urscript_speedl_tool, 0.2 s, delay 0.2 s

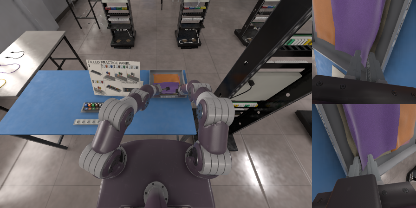R 203 816 618, 0 84 53, 0 -53 84, 17. L 4 811 616, 0 83 55, 0 55 -83, 17. Base. Camera 854, 0 86 52, 100 0 0

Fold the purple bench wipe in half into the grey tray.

speedl(in_tool([-0.001, 0.001, -0.070, 0.11, 0.00, 0.00]), a=5) # right
rq_move(187) # right
speedl(in_tool([-0.002, -0.008, -0.071, -0.15, 0.00, 0.00]), a=5) # left
rq_move(187) # left
set_base([0.000, 0.000, 0.00])
